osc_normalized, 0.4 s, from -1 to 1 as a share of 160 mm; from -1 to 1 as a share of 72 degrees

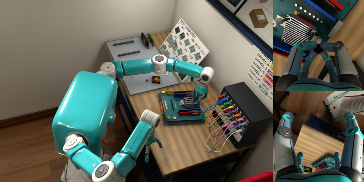R 367 -176 242, 0 -1 -100, -24 97 -1, 126, tips 0 -73 123, 72 0 123, 0 72 123, -72 0 123. L 634 332 93, -1 0 -100, -4 100 0, 15, tips 0 14 122, 14 0 123, 0 -14 123, -14 0 122. Base. Camera 388 -826 1326, -9 67 -73, 98 19 5

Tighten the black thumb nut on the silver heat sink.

[0.000, 0.000, 0.000, 0.000, 0.000, 0.000, -1.00, 0.000, 0.000, 0.000, 0.000, 0.000, 0.000, 0.000, 0.000, 0.000, 0.000, 0.000, 0.000, 0.000, -0.001, 0.000, -0.009, -0.007, -0.697, 1.00, 0.000, 0.031, 0.021, 0.039, 0.000, 0.034, 0.000, -0.045, 0.039, -0.032, 0.000, 0.031, 0.000, 0.000, 0.000]
